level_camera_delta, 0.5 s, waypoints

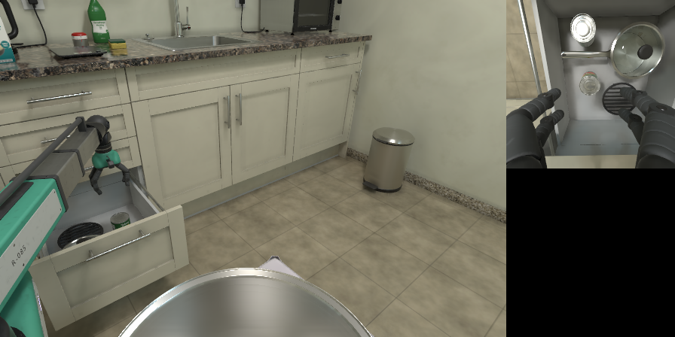R -541 648 1037, 1 100 -1, -79 0 -62, 87, tips 19 -52 147, 18 51 147, -18 52 147, -18 -51 146. Camera 1119, 1 48 88, 100 -1 0

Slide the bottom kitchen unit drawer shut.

R599498325490500493499t500500500i500500500m500500500r500500500
